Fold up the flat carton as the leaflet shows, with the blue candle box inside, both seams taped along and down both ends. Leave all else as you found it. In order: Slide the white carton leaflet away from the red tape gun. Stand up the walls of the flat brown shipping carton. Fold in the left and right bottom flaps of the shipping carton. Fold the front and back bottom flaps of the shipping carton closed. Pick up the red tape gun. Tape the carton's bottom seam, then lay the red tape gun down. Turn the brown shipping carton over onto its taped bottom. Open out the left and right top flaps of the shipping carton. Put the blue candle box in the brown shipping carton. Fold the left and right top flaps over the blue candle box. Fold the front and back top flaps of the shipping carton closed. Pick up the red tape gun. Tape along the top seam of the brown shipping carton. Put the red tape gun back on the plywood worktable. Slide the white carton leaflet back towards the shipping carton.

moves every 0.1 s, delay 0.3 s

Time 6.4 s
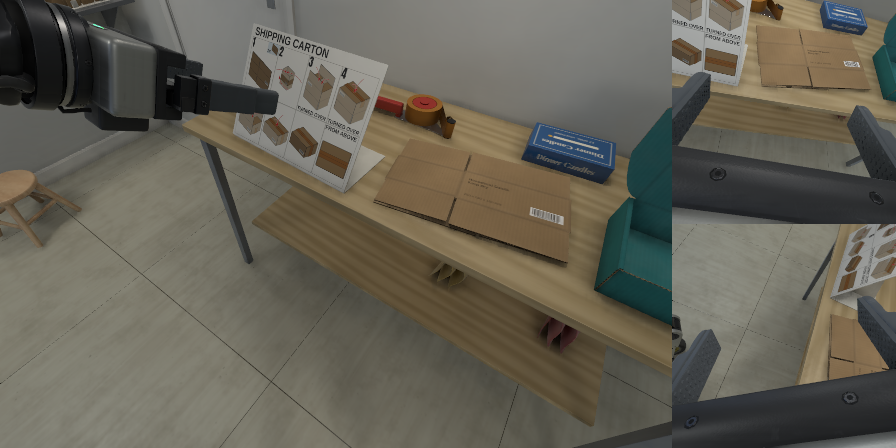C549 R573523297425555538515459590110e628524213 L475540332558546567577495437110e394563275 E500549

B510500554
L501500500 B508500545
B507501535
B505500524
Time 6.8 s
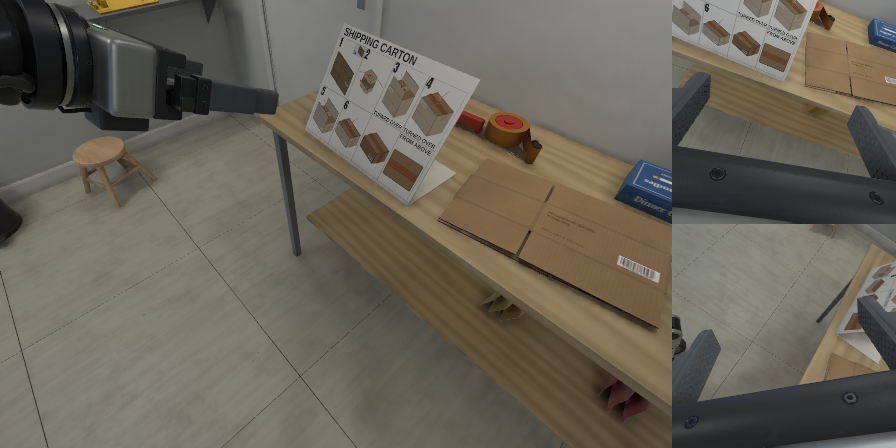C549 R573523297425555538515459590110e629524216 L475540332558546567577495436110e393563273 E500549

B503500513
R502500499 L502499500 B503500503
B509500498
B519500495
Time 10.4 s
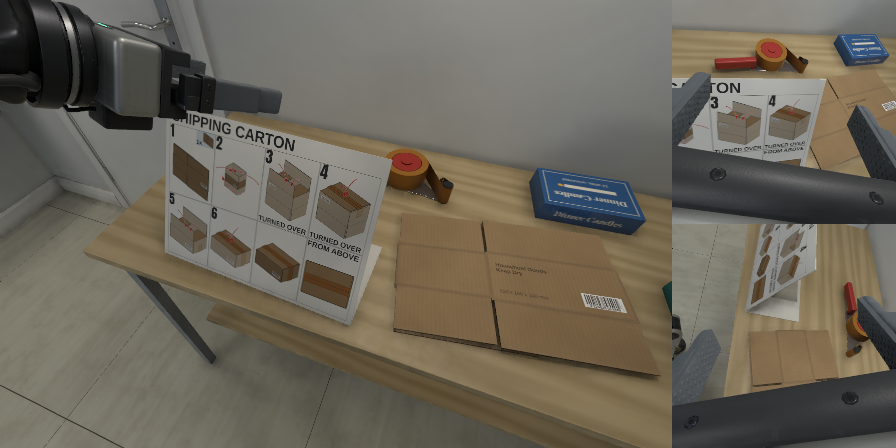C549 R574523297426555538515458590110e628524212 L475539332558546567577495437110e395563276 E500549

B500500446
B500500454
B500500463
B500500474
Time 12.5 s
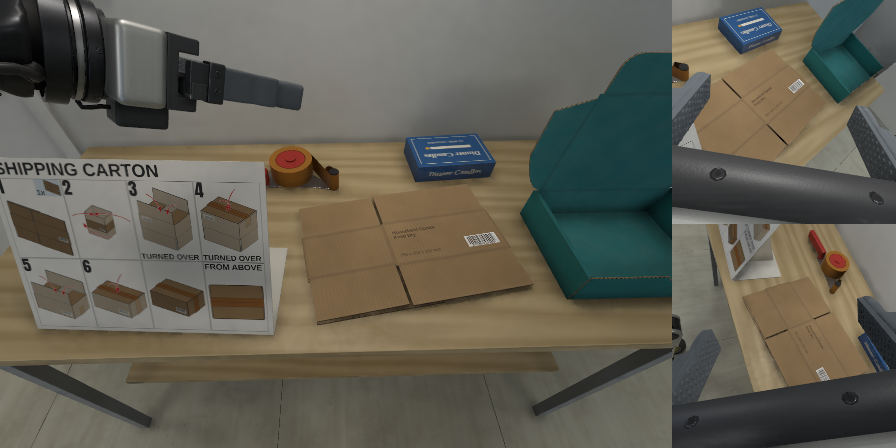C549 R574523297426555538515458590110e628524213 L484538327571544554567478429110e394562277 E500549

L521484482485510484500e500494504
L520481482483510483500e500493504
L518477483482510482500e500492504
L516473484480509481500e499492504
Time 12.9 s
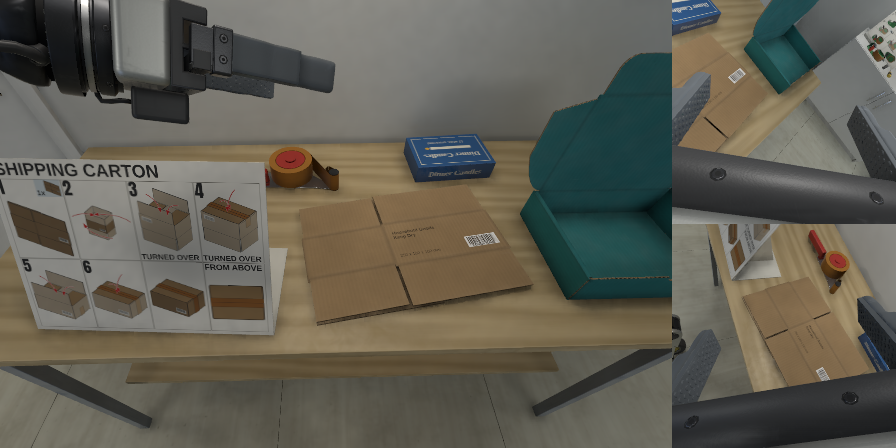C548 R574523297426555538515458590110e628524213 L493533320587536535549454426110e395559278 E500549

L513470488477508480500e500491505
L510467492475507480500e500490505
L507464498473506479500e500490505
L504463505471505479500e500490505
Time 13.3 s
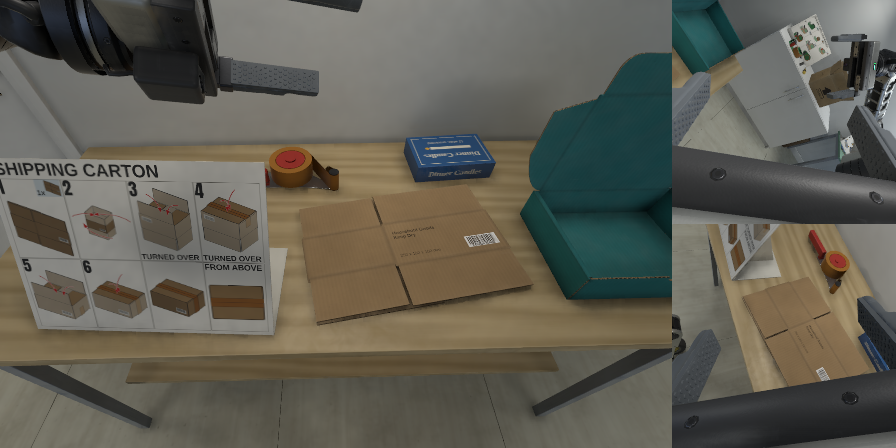C549 R574523297426555538515458590110e628524213 L501522313598516514521423440110e394556280 E500549

L500463513469503479500e501490505
L497464521467501479500e500489504
L493468530465499479500e500488504
L490473538463497480500e501490504
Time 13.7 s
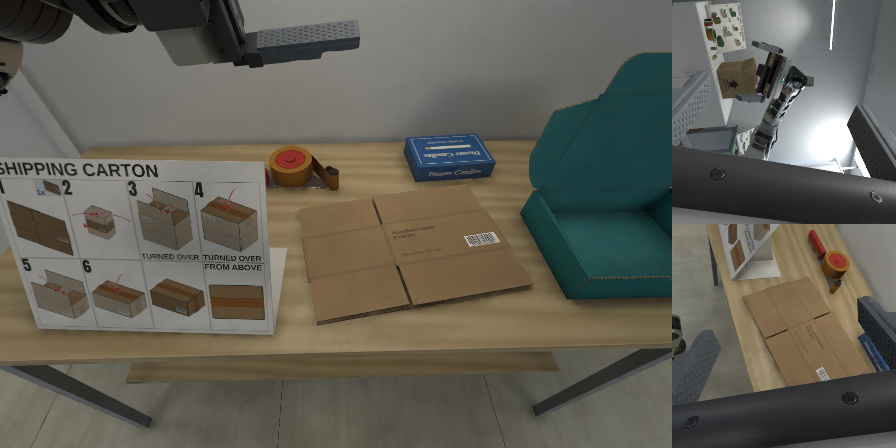C549 R574523297426555538515458590110e628524213 L504506314599488505489403478110e394551283 E500549

L487479545462496480500e501489504
L485487551461494481500e499486503
L482497556460492482500e498486502
L479506557460491483500e499487502
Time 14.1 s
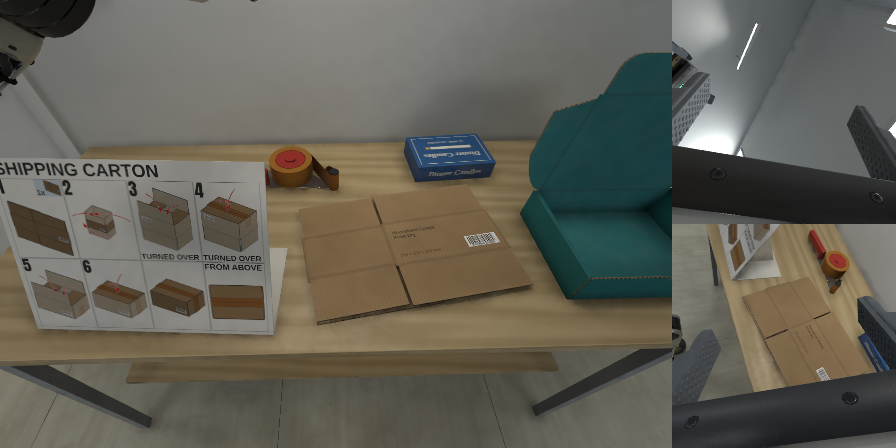C549 R574523297426555538515458590110e628524213 L500492328590463522458414530110e395546285 E500549

L477518559459489484500e501487503
L476527555459488485500e501486503
L474535549459487486500
L472543542459486487500
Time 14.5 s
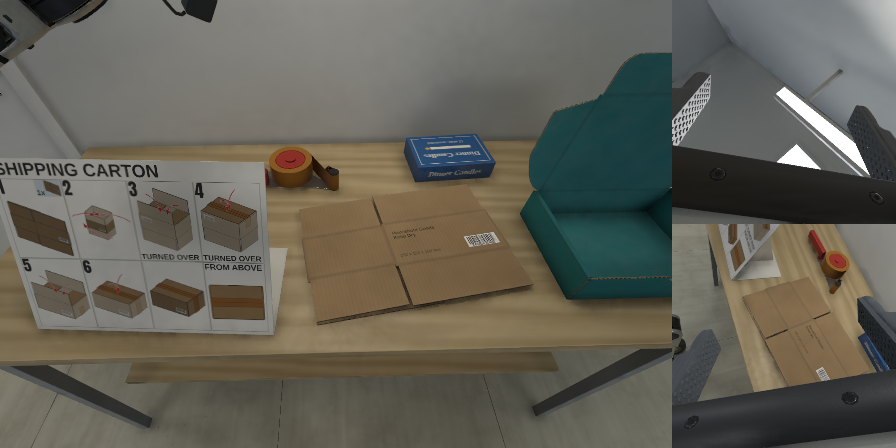C549 R574523297426555538515458590110e628524213 L492493353575464556434460563110e394540286 E500549

L472548534460486489500
L472552526461485490500
L472554517461484491500e500486501
Re499496499 L474557507460484492500e501482501
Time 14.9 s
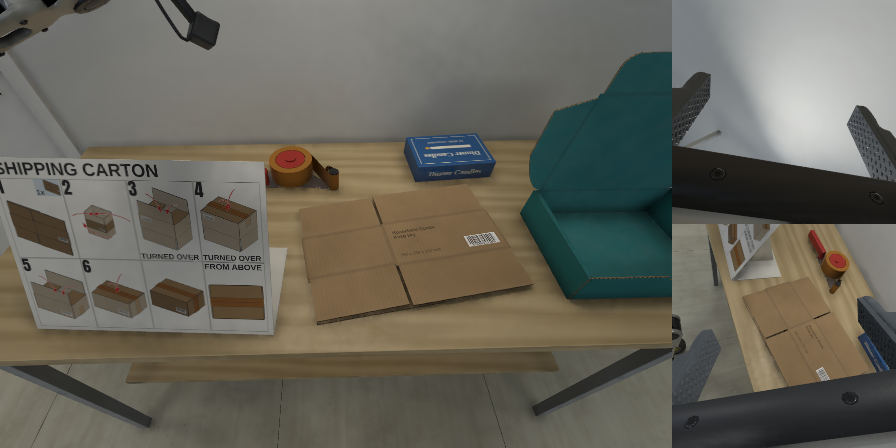C549 R574523297426555538515458590110e628524213 L481506372557489581419509558110e394534287 E500549

L475561500459481493500e503480502
L474562493460478495500e508479506
Re501503502 L472555487463475498500e510476506
L468546481466473500500e510477505
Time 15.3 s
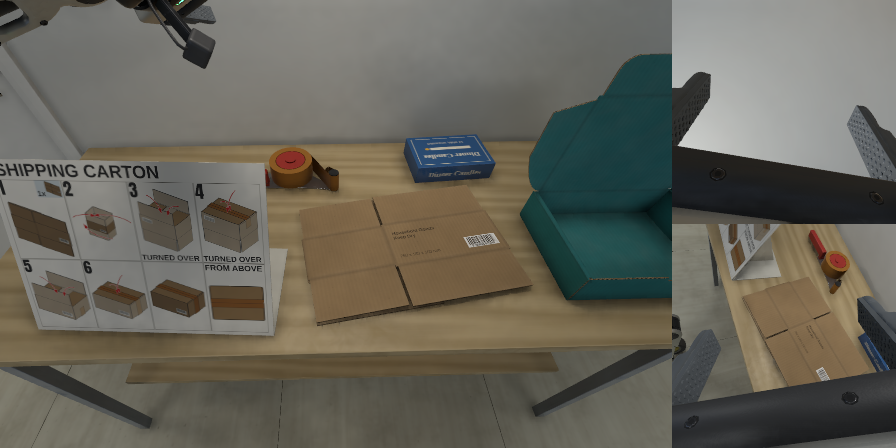C548 R574524297426555538515458590110e628523212 L469531380539534586414547520110e394529287 E500549

L466535477470473502500e511476504
L465526474474473503500e509477502
L465518472477473504500e508478500
L467510472479474505500e508479499
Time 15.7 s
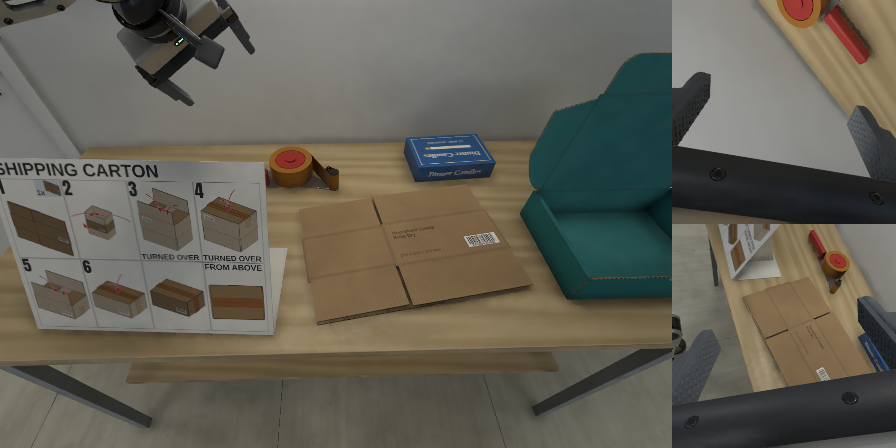C549 R574523297425555538515458590110e628524213 L454558373509580559424544452110e398519289 E500549

L470503473482475505500e508483500
L473499474485477505500e507484499
L476496475487479505500e506485498
L479493477488481505500e506487498
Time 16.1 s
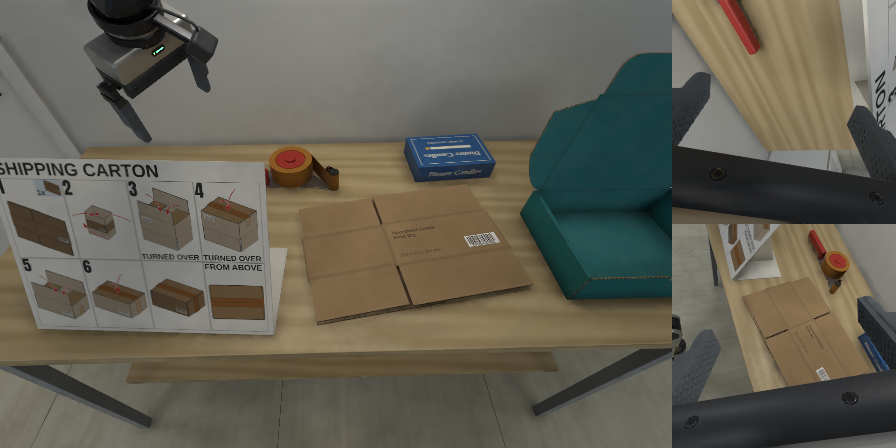C549 R574523297426555538515458590110e628524213 L439564361486595527450517415110e402509289 E500549

L483492480490483505500e505489498
L486492484493486504500e504490498
L489493487494489503500e503492498
L492494489495491503500e503494499
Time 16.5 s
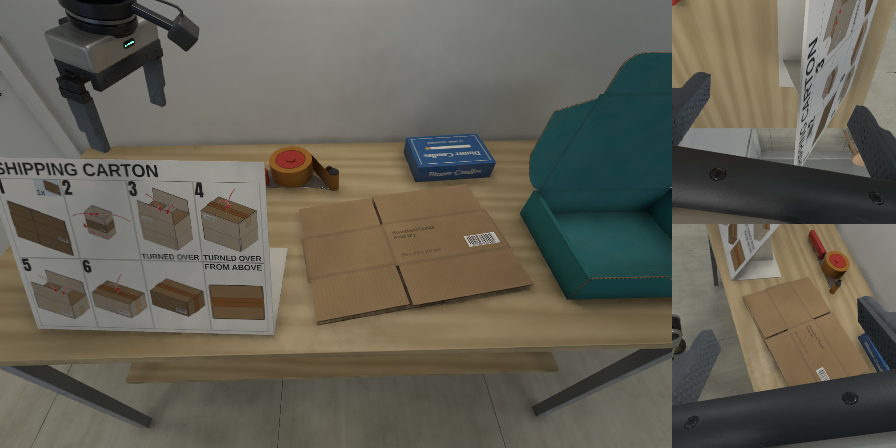C549 R574523297426555538515458590110e628524213 L429562350474597502479496402110e404502288 E500549

L494495492497493502500e502495499
L497497496498496501500
hold
hold
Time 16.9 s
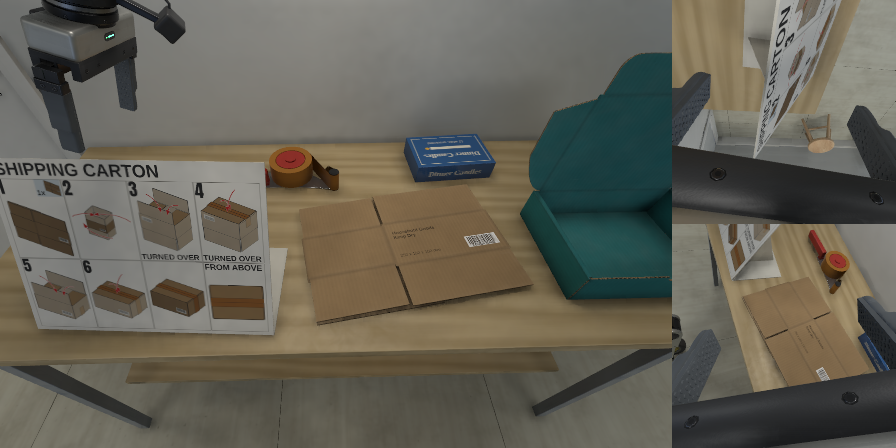C549 R574523297426555538515458590110e628524213 L424559344471595489496487401110e405499288 E500549

hold
L499512506490500500460
L498523512481500500460
L499525514480500499460
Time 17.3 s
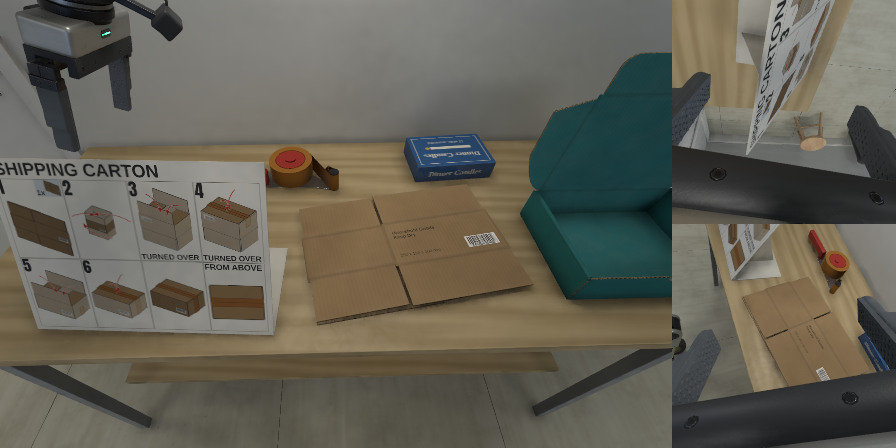C549 R574523297426555538515458590110e628524213 L424559343470595487499486401110e406498288 E500549

L500521512483500499476
L500515508487501500500
L500508504493501500500
hold
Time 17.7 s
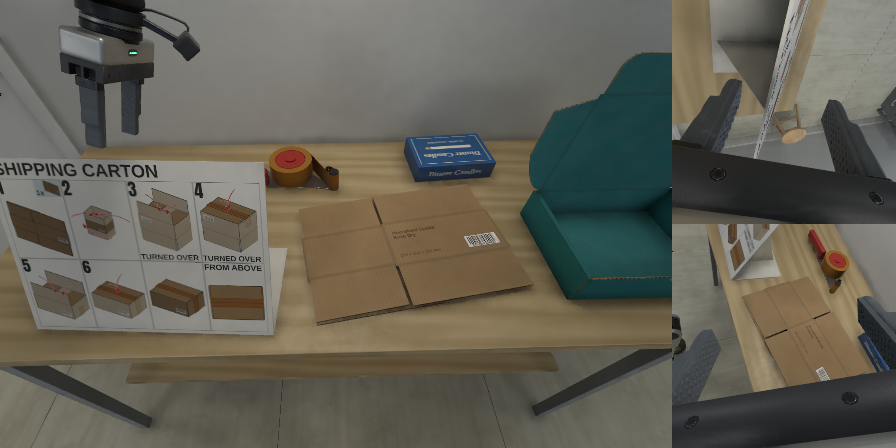C549 R574523297426555538515459590110e628524212 L423567348472589464499462408052e416507298 E500549

hold
hold
hold
hold
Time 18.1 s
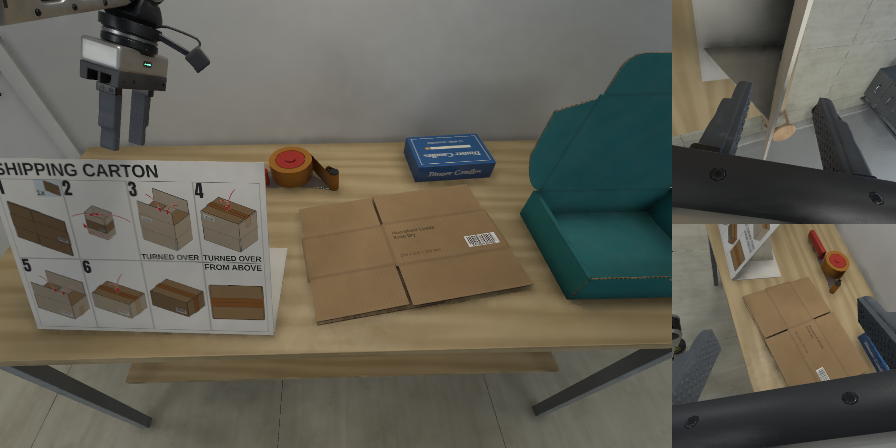C549 R574523297426555538515458590110e628524213 L424570350472585455497453412050e426515304 E500549

hold
L497510494500499500490
L493520487500498500500
L491523485500497500500
L492521486500498500490e483500493
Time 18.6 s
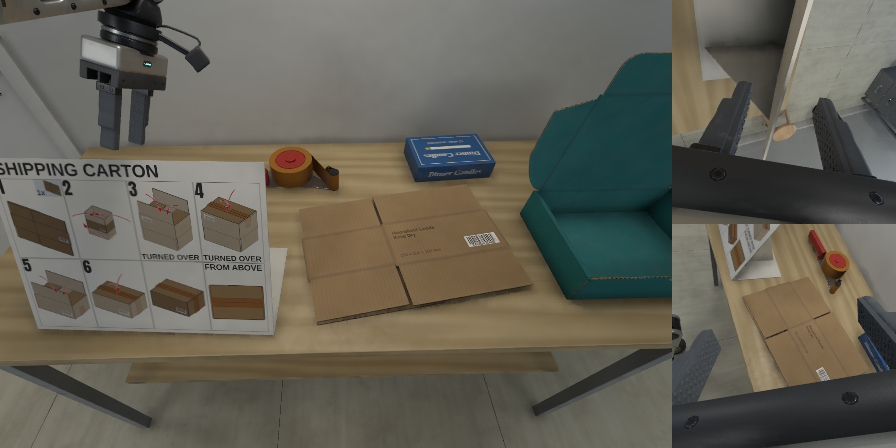C549 R574523297426555538515458590110e628524213 L423571349472585456498453412050e426515304 E500549

L495518489500499500500
L497512493
L498507496
hold
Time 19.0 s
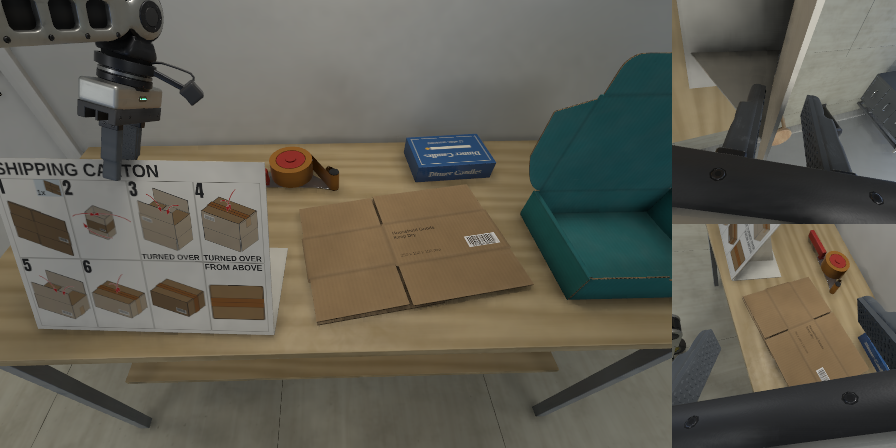C549 R574523297426555538515458590110e628524213 L420581343473585455501453412030e417516301 E500549

hold
L500499500500500500470
hold
L500500500
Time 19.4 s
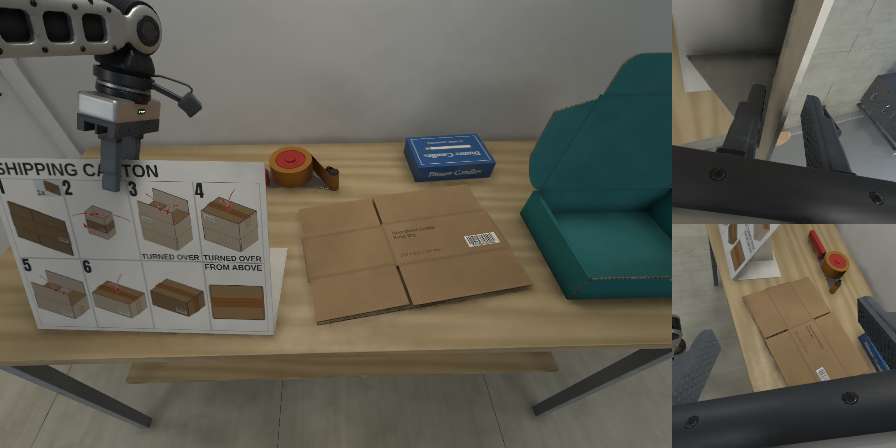C549 R574523297426555538515458590110e628524213 L419583342473585455501453412030e415516300 E500549

hold
hold
hold
L500495501
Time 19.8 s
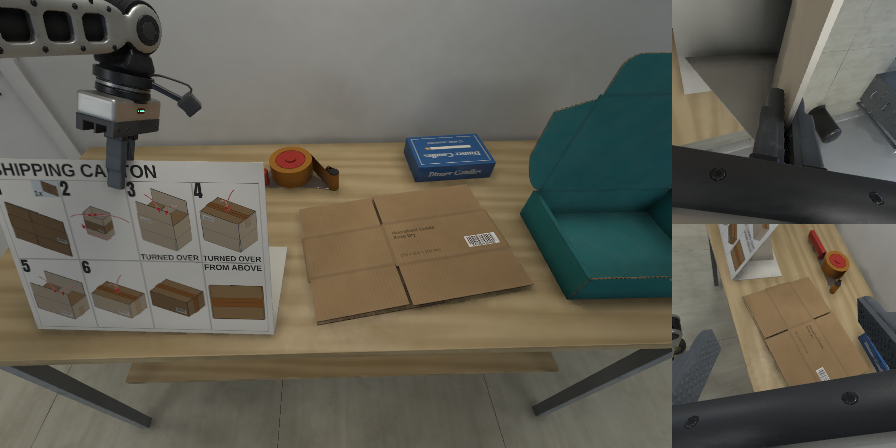C548 R574523297426555538515458590110e628524213 L419583341473585454500452412003e415516300 E500549

L500490501
L495491502501503501500
L491495503499507500500
L489498504499508500500
L489499504499508500500
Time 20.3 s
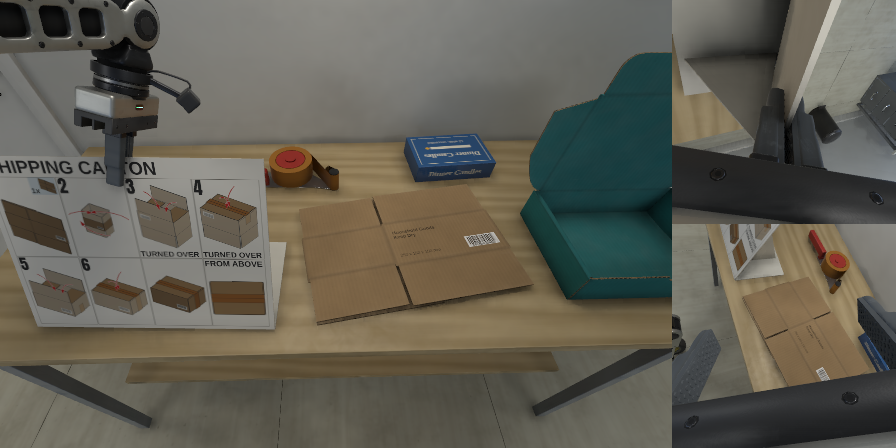C549 R574523297426555538515458590110e628524213 L419581342473585455501454411003e415515299 E500549

L488499504499508500500
L487499504500509500500
L486499504500510500500
L485499505499510500500
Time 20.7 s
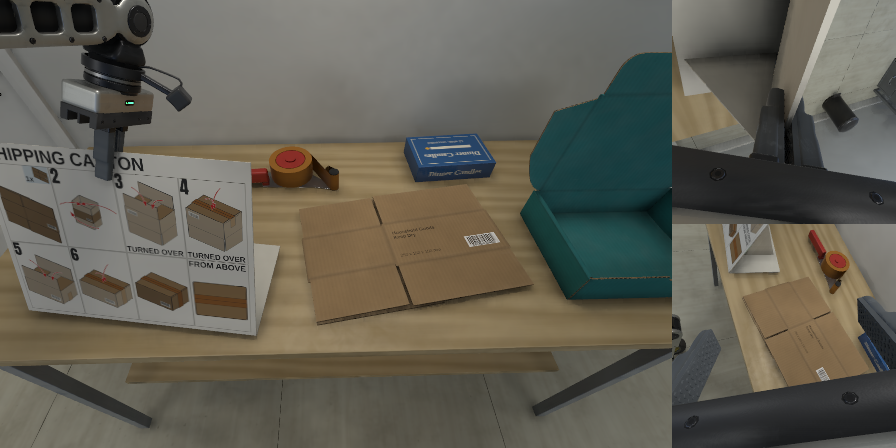C549 R574523297426555538515458590110e628524213 L415580343468585458492454412003e414515299 E500549

L485499505499511500500
L484499505500511500500
L484499505500511500500
L484499504499512500500
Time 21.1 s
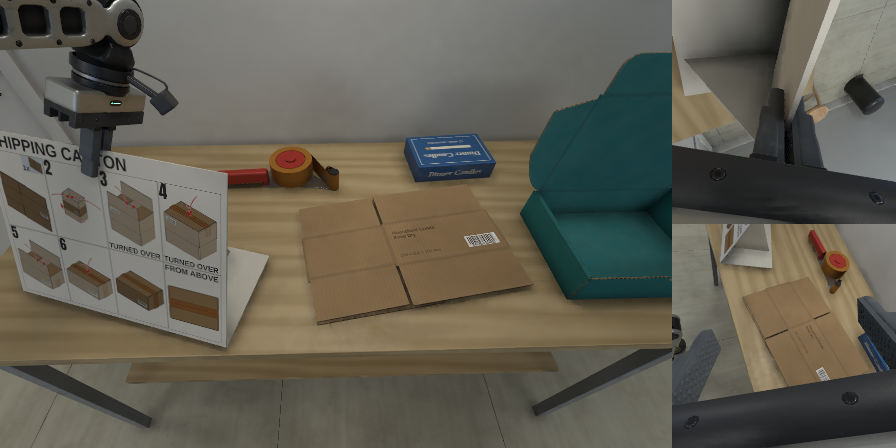C549 R574523297426555538515458590110e628524213 L408580346462585464477453415003e412515298 E500549

L483499504499512500500
L482499504500512500500
L482499504500512500500e487503492
L483499505500513500500e486506492
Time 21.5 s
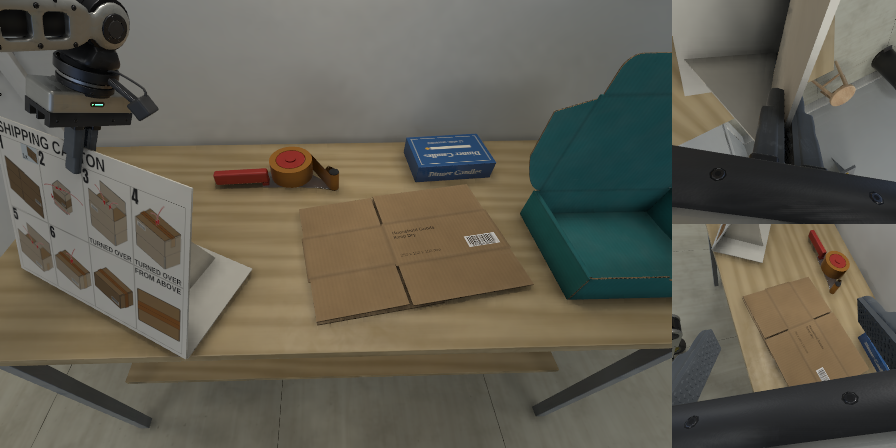C549 R574523297426555538515458590110e628524213 L401580348456585471462453420003e409514296 E500549

L483500504499513500500e487504491
L482499504499512500500e488503491
L481499504499512500500e487505490
L482499504500513501500
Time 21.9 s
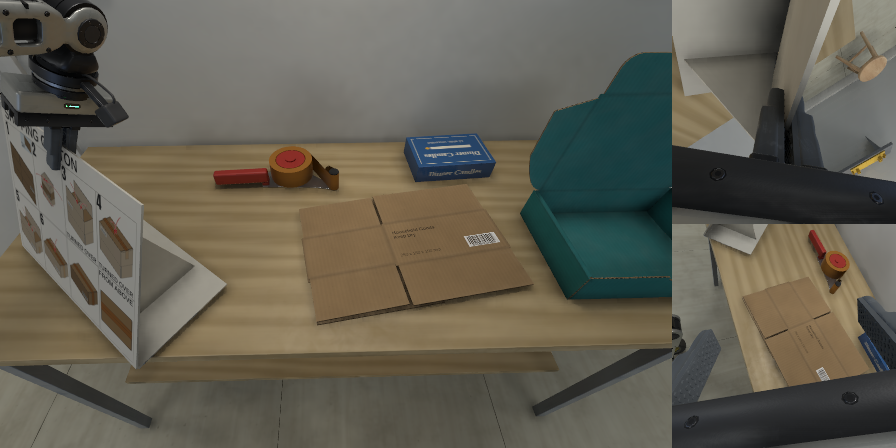C549 R574523297426555538515458590110e628524213 L393580350451585481446454429003e403515292 E500549

L482500504500513501500
L482499503499512500500
L482499503499512500500
L482499503500512500500
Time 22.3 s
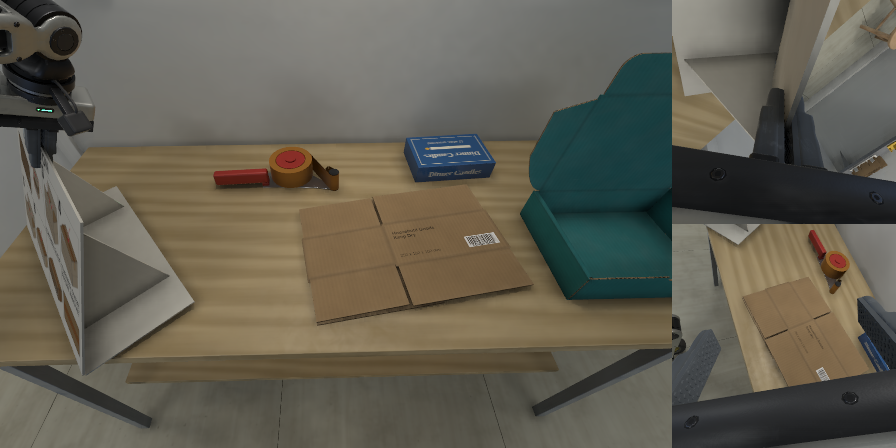C549 R574523297426555538515458590110e628524213 L385580352448585491433453442003e397517288 E500549

L482499503500512500500
L482498503500512500500
L483498503500512501500
L484499502500511501500e489507487
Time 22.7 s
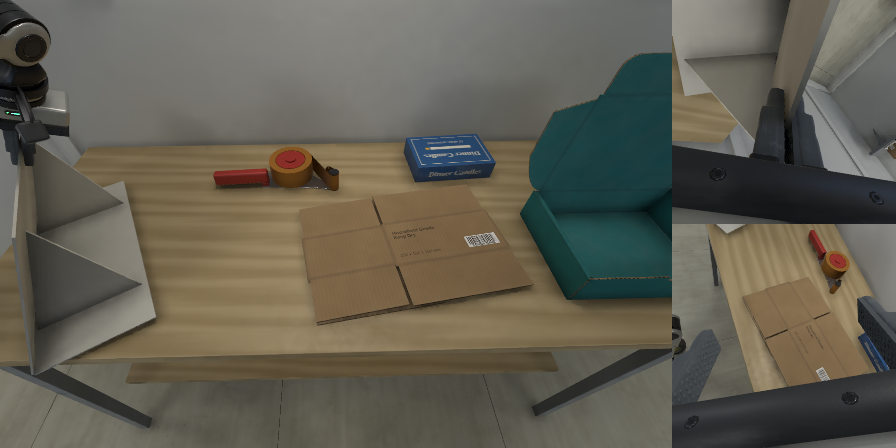C549 R574523297426555538515458590110e628524212 L376580353448585501423453456003e392517283 E500549

L484499502500510501500e490508488
L483499502499510500500e493503490
L484499503499510500500e494502490
L485499502500509501500e494501490
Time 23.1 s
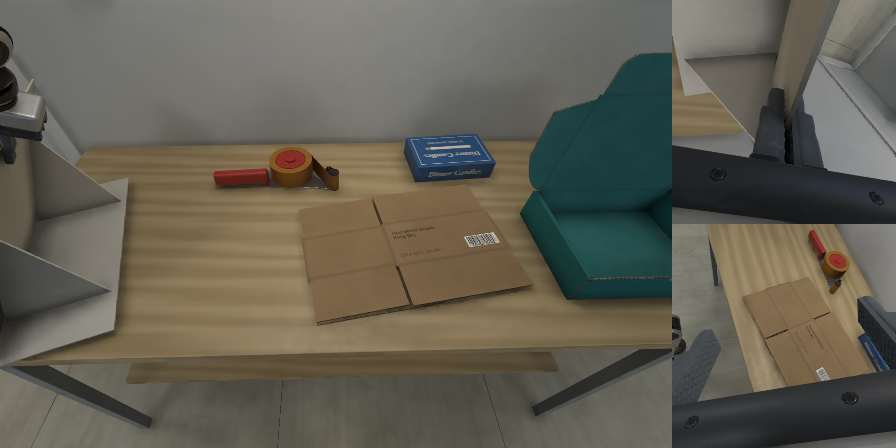C549 R574523297426555538515458590110e628524212 L369580354449585512416453471003e387519278 E500549

L486499501500509501500e495499492
L487498501500508501500
L488499501500507501500
L489500502500507500500
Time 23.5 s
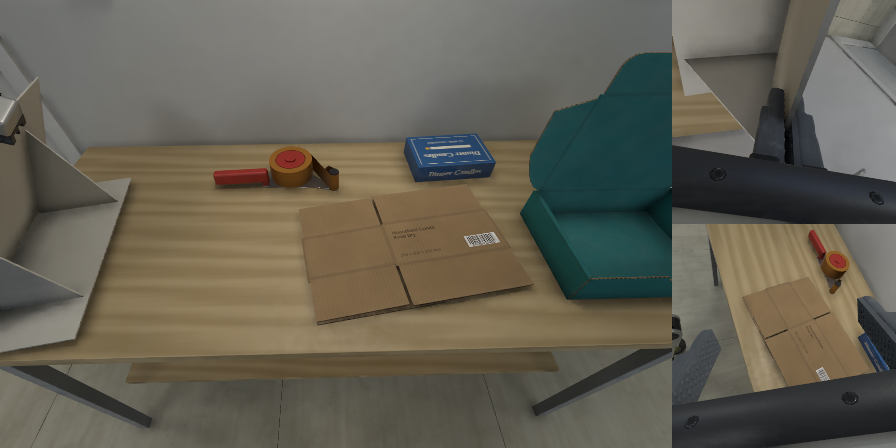C549 R574523297426555538515458590110e628524213 L361580355451585519413453485003e384520274 E500549

L494503501500504500500
L499506500
L501506500
L500505500500500500532
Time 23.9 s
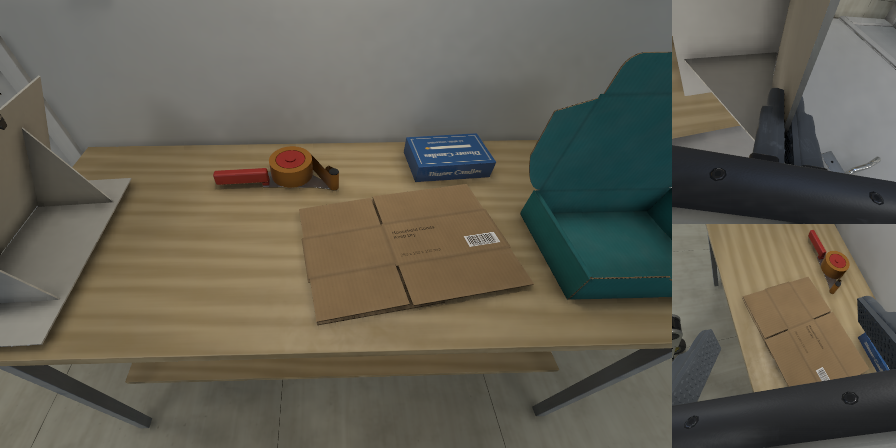C549 R574523297426555538515458590110e628524213 L356580356453585525412453495003e382521271 E500549

hold
hold
hold
L502498499500500499515
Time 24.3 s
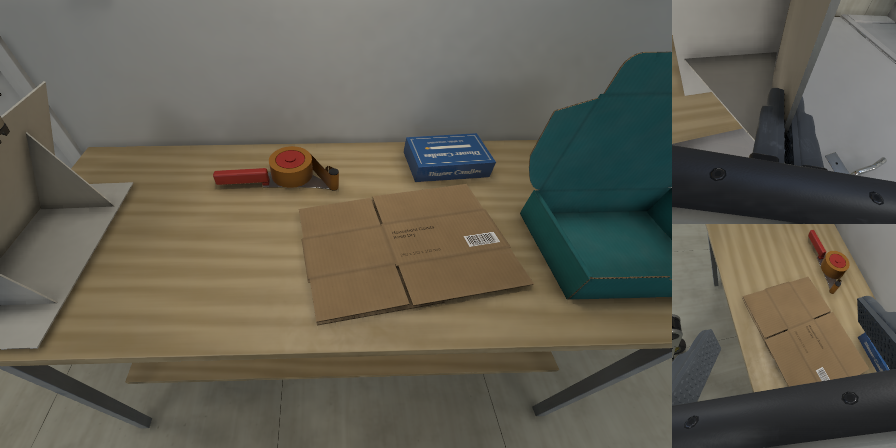C549 R574523297426555538515458590110e628524213 L355582356454585525412453497015e383521272 E500549

L508487496
L514475492
L516469490
L515471491
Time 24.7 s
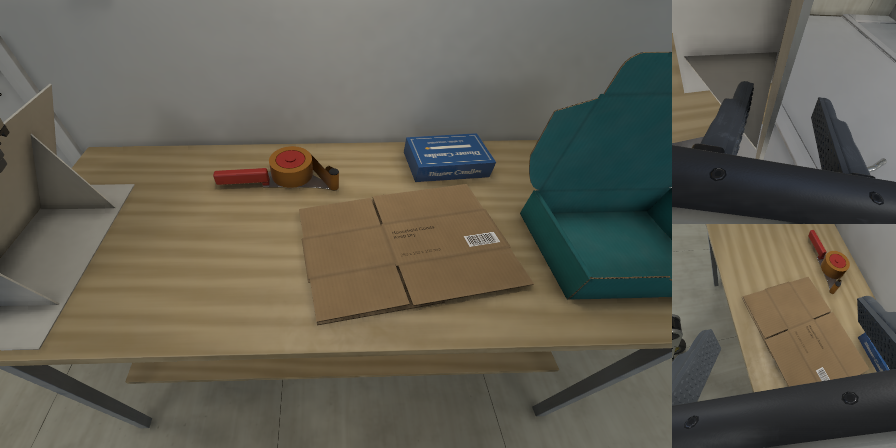C549 R574523297426555538515458590110e628524213 L355583356454585525411454497050e382521271 E500549

L509483495500500500500
hold
hold
hold
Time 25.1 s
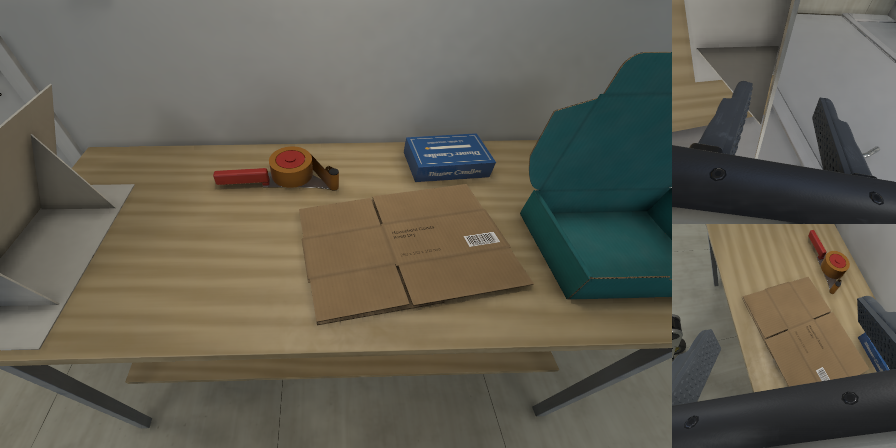C548 R574523297426555538515458590110e628524213 L361572353455585526411454497050e380518267 E500549

R476488510498504511500
R453476520495507523500
R448472525493508528500
R452470526491509529500
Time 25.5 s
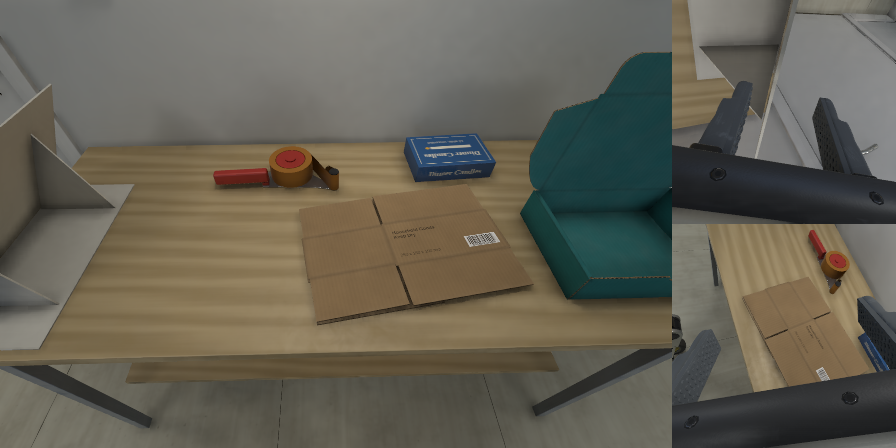C548 R572522298425553539517459590110e628524213 L363569352455585526411454497050e380518266 E500549

R458471525490509529500
R464473526489509529500
R470476528488508530500
R476480527488508527500
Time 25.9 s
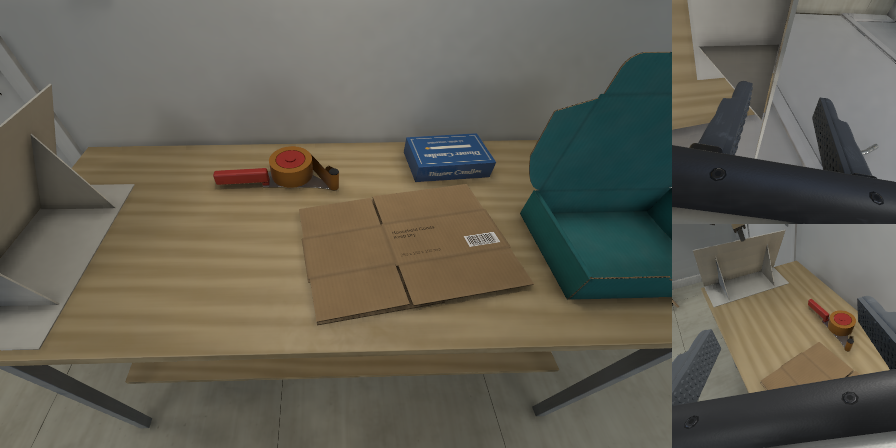C549 R550510309414525544541483590110e631525225 L363569352455585526411454497050e380518266 E500549

R487489516492505517500
R496495504
Re500497499
hold
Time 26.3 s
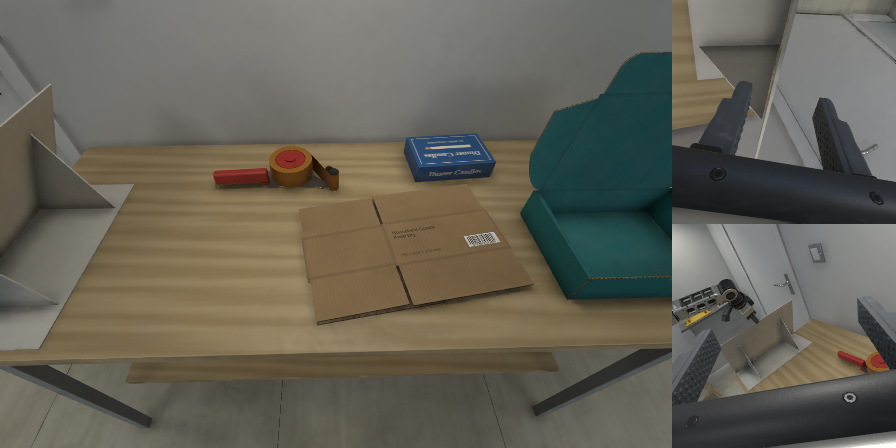C549 R539501319414501552551514585110e631528241 L363569352455585526411454497050e380518266 E500549

hold
hold
hold
Re499500500
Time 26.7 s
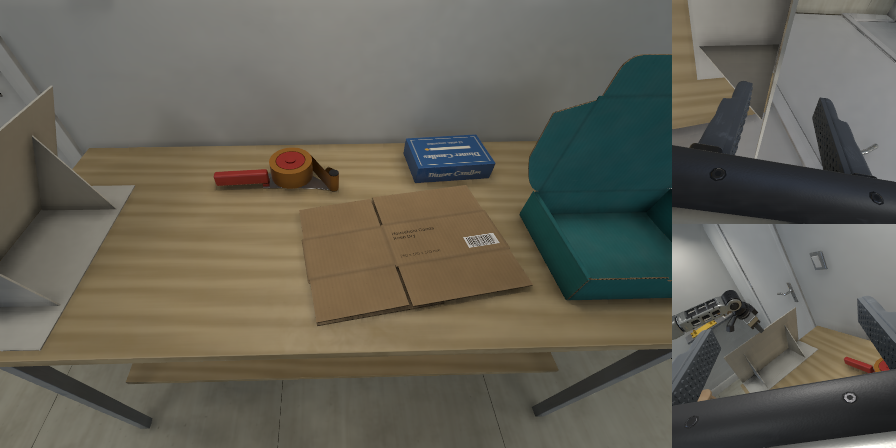C548 R538501320415497553551519584110e631528242 L363570352455585526411454497050e380518266 E500549

Re499500500
Re499500500
Re499500500
Re499500500
Re499500500
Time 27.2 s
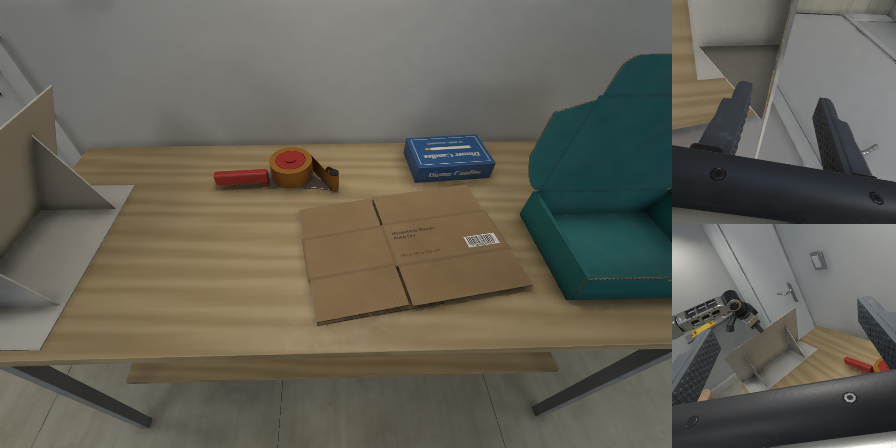C549 R538501320415497553551519584110e631528242 L363570352455585526411454497050e380518266 E500549

Re499499500
Re499499500
Re499500500
R499499503499501503480e499500503
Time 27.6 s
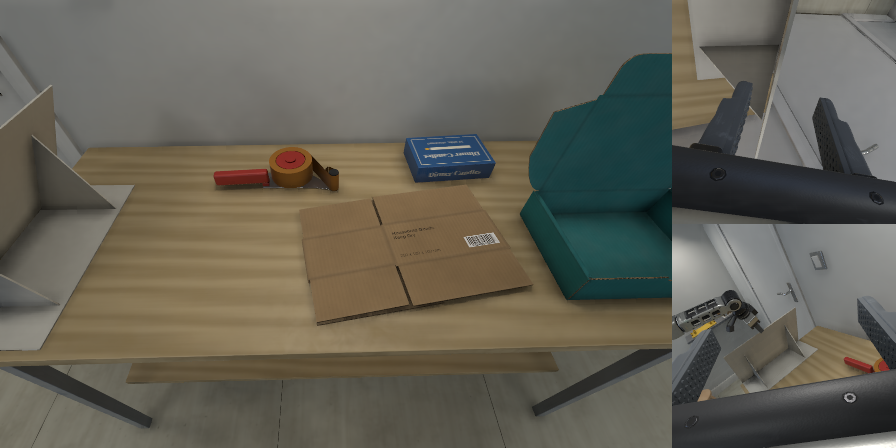C549 R538500320415497553551519584110e631528242 L363570352455585526411454497050e380518266 E500549

R494495514493504513500
R489492525486506522500
R490493530484506526500
R493496532483507528500e494453513 L500500500e500497500
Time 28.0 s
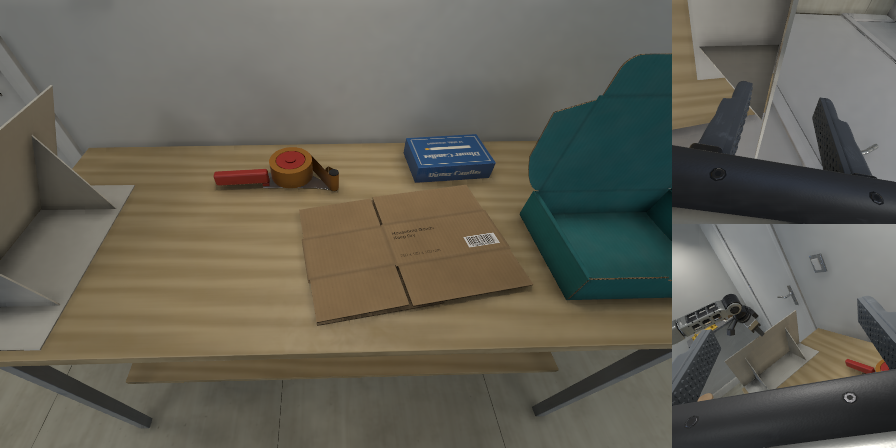C549 R538500321416496553552521583110e631528242 L363570352455585526411454497050e380518266 E500549

R496503532481508529500e492475520 Le500504499
R505509545475514534500
R512515560468518536500
R514527561466518534500
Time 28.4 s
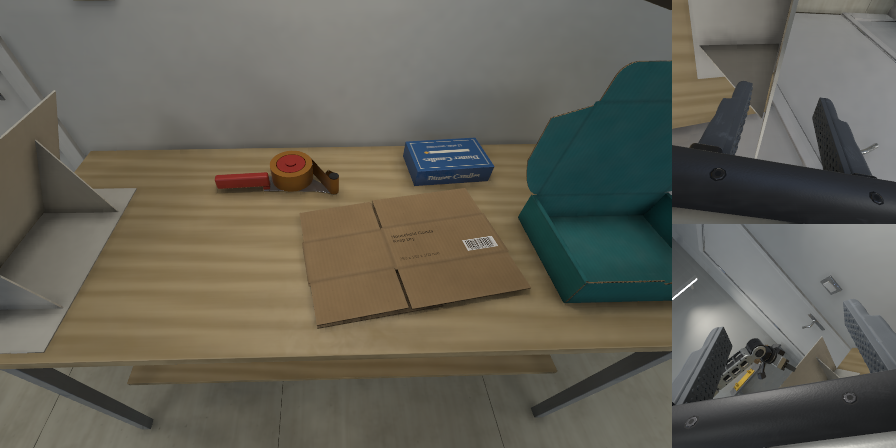C548 R532499329421480558542552575090e629526251 L363572352455585526411454497050e380518266 E500549

R510533545473513528500
R508530532479509525500
R509532528479508525500e489504521
R508538528479508524500
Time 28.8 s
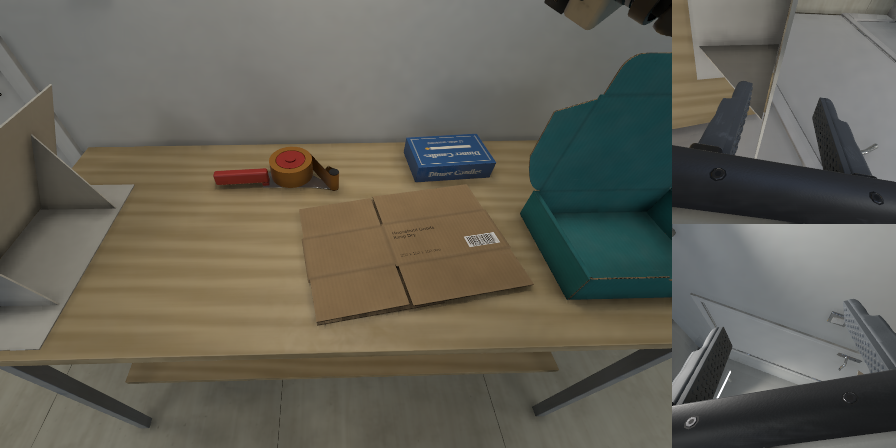C549 R535502347442474578523586545090e625521262 L363569352455585526411454497050e380517266 E500549

R508542526479509522500
R508546523479509522500
R508550520478509522500
R507555518478510521500e490509515
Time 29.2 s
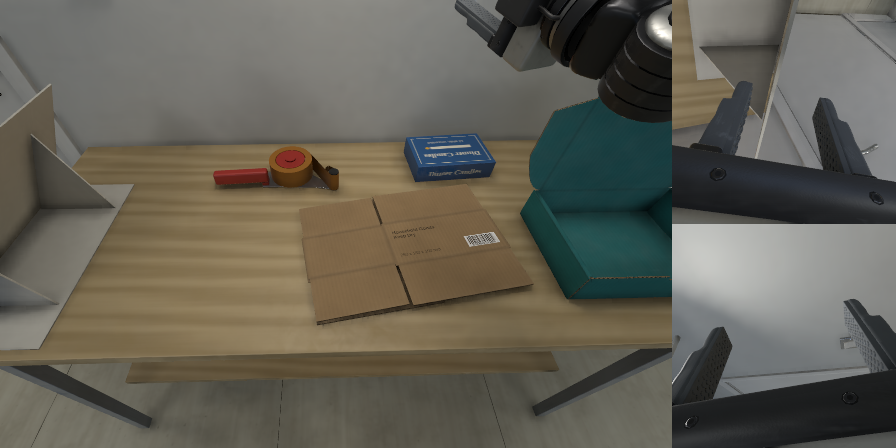C549 R538516360462484591491599513090e621523272 L363569352455585526411454497050e380517266 E500549

R506557515478510520500
R505560511477510519500
R504563507476511518500
R503565504476511518500e488514512
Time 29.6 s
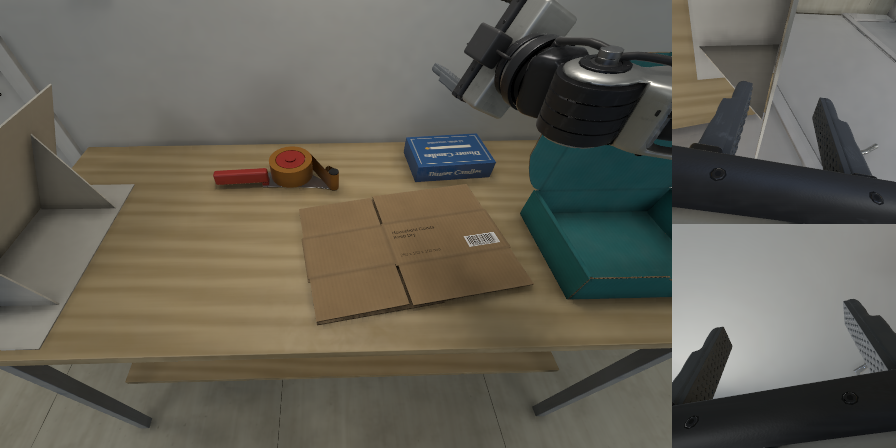C549 R542539370477506597459590484090e616528280 L363569352455585526411454497050e380517266 E500549

R502565499476511517500e489514510
R501565495475511516500e489515509
R500566491475511514500e490513508
R499565487475511513500e489513508
